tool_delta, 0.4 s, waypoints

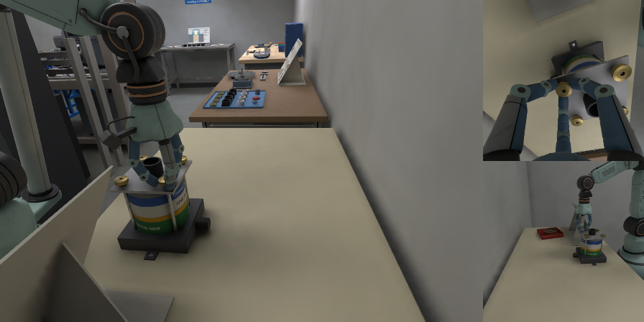R -157 262 438, -1 100 0, -56 0 83, 24, tips 0 -20 147, 18 10 147, -18 10 147. Base. Camera 431, -2 47 88, 100 5 0

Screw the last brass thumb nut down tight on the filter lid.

R500500501500500535481t500516491i478488486m522487486 B500500500
